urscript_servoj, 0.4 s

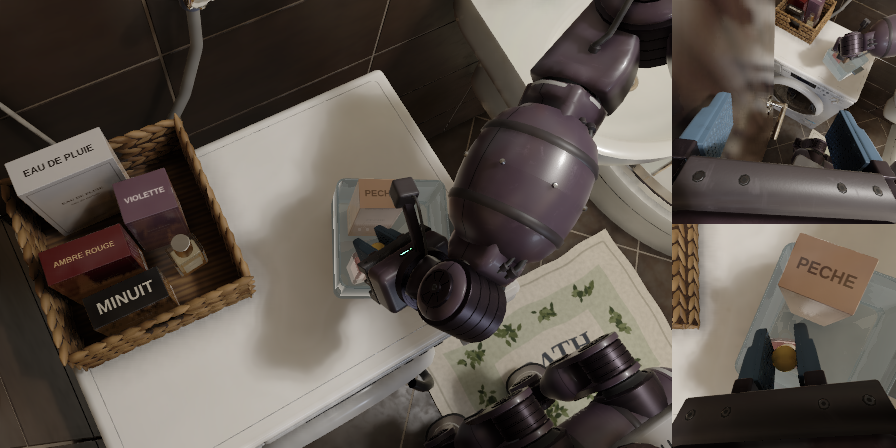R joints -15 77 -15 123 -153 93 124, 321 -564 950, 6 -64 -77, -100 -7 -1, 22. L joints 139 61 -109 143 41 -21 -88, 369 -34 1335, 37 -75 -55, -92 -40 -7, 94. Torso joints 311. Camera 527 -451 1643, -24 -22 -94, -87 49 11
servoj([-0.2649, 1.3450, -0.2671, 2.1528, -2.6655, 1.6203, 2.1671]) # right
rq_move(194) # right
servoj([2.4313, 1.0580, -1.9054, 2.5008, 0.7112, -0.3714, -1.5313]) # left
rq_move(0) # left
set_torso([0.311])

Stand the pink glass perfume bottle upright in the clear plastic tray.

servoj([-0.2639, 1.3405, -0.2715, 2.1486, -2.6699, 1.6171, 2.1674]) # right
rq_move(153) # right
